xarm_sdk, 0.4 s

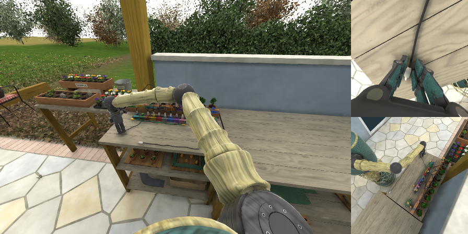R 905 -111 28, 0 0 -100, -100 -5 0, 22. Base. Head -36 35. Camera 123 -53 615, 66 -48 -57, -59 -81 0
arm.set_servo_cartesian([904.6, -110.6, 27.6, 179.8, 0.0, -86.9])
arm.set_gripper_position(167)
base.move(0.0, 0.0, 0.0)
head.move(-35.9, 35.0)

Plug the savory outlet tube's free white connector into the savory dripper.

arm.set_servo_cartesian([903.3, -109.9, 21.9, 179.8, 0.0, -86.4])
arm.set_gripper_position(92)
base.move(-0.1, 0.0, 0.0)
